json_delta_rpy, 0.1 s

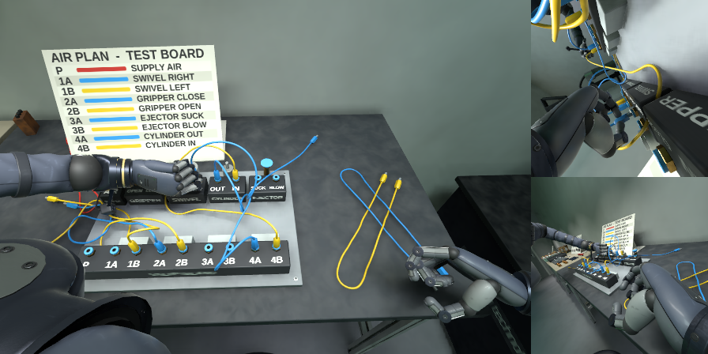R 341 -119 103, -58 65 -48, 62 74 26, 13, tips 17 27 107, 18 67 107, 6 43 75, -10 40 66, -21 39 59. L 424 363 76, 93 -18 -31, 20 98 5, 1, tips 17 -34 107, 19 -56 108, 6 -45 62, -10 -44 55, -22 -42 51. Base. Head 26 49. Camera 121 34 526, 59 29 -75, 44 -90 0

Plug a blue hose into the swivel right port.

{"right": {"grip": 0.13}, "left": {"position": {"x": -0.2, "y": -0.4, "z": -0.8}, "rotation": {"roll": 0.4, "pitch": 1.3, "yaw": 0.1}, "grip": 0.00, "thumb": {"thumb_x": 0.1, "thumb_y": -1.9, "thumb_z": -1.0}, "index": {"index_x": 0.1, "index_y": 2.0, "index_z": -2.0}}}
